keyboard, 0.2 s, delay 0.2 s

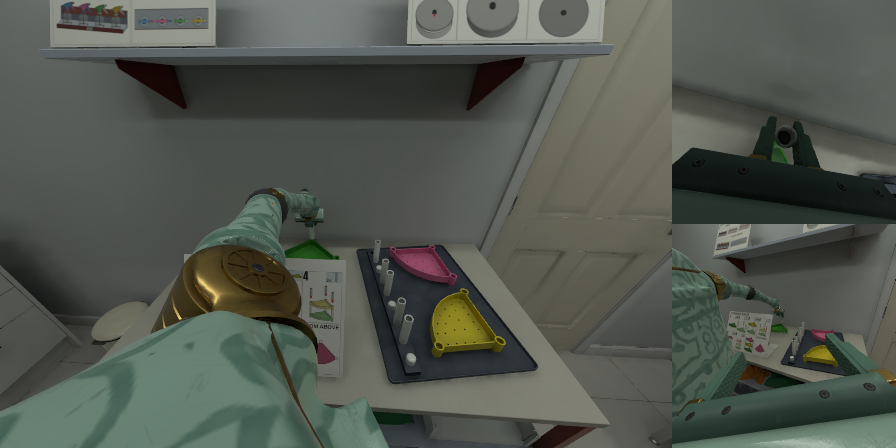R 345 255 -111, -40 7 91, 90 -17 41, 110. L -106 512 829, -2 76 65, 100 2 0, 22. Base. Head 66 32. Camera 638, 0 53 85, 100 0 0

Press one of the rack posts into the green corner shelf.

L> f1 z26
